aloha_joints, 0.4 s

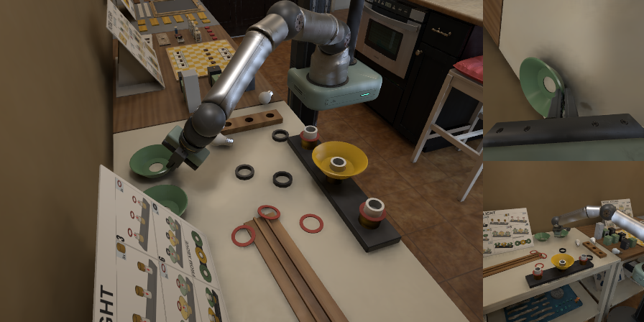R joints 56 62 5 54 -46 62 8, 364 -662 849, -38 -46 -80, 51 61 -60, 4. Torso joints 455. Base. Camera 1055 -657 1424, -73 21 -65, 30 95 -3
[0.975, 1.078, 0.081, 0.951, -0.803, 1.086, 0.134, 0.03, 0.455, 0.000, 0.000, 0.000]

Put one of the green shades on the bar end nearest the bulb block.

[0.962, 1.000, 0.082, 1.008, -0.788, 1.113, 0.127, 0.00, 0.455, 0.000, 0.000, 0.000]
